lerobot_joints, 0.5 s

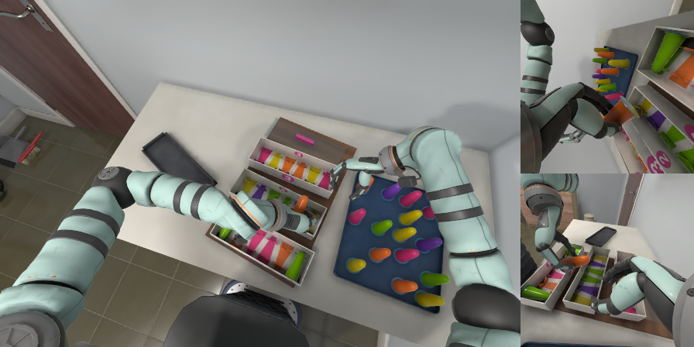R joints 58 39 -34 73 135 -110 16, 492 -133 200, -54 13 -83, 39 92 -11, 38, tips 13 14 104, 18 64 105, 3 65 105. L joints 62 35 -66 120 59 -71 8, 411 -42 170, 56 -1 -83, 11 99 6, 23, tips 13 -20 104, 18 -56 105, 3 -56 105. Torso joints 282. Base. Camera 237 -29 760, 39 17 -91, 31 -95 -5
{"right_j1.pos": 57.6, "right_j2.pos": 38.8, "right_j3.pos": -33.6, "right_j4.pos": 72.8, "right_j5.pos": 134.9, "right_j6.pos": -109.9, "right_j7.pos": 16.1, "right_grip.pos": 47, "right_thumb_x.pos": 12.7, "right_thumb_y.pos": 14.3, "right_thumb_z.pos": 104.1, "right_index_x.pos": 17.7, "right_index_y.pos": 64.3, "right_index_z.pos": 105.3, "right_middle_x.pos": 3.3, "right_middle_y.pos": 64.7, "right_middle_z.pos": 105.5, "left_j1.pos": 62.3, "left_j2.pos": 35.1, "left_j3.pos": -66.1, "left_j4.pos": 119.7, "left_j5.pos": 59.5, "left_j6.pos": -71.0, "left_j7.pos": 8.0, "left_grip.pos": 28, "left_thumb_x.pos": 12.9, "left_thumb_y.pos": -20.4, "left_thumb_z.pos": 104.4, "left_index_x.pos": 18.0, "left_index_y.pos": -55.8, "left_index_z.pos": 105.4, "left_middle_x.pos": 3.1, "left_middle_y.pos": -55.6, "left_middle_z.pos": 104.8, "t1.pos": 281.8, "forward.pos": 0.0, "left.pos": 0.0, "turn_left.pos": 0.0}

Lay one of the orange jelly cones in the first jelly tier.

{"right_j1.pos": 42.3, "right_j2.pos": 43.0, "right_j3.pos": -24.8, "right_j4.pos": 88.4, "right_j5.pos": 111.5, "right_j6.pos": -97.2, "right_j7.pos": 1.3, "right_grip.pos": 46, "right_thumb_x.pos": 12.8, "right_thumb_y.pos": 14.1, "right_thumb_z.pos": 104.1, "right_index_x.pos": 17.6, "right_index_y.pos": 64.4, "right_index_z.pos": 105.3, "right_middle_x.pos": 3.4, "right_middle_y.pos": 65.3, "right_middle_z.pos": 105.5, "left_j1.pos": 63.0, "left_j2.pos": 47.7, "left_j3.pos": -69.2, "left_j4.pos": 123.2, "left_j5.pos": 84.1, "left_j6.pos": -73.0, "left_j7.pos": 6.1, "left_grip.pos": 10, "left_thumb_x.pos": 14.0, "left_thumb_y.pos": -31.7, "left_thumb_z.pos": 102.0, "left_index_x.pos": 17.6, "left_index_y.pos": -47.6, "left_index_z.pos": 103.2, "left_middle_x.pos": 3.2, "left_middle_y.pos": -52.3, "left_middle_z.pos": 103.8, "t1.pos": 281.7, "forward.pos": 0.1, "left.pos": -0.1, "turn_left.pos": 0.0}
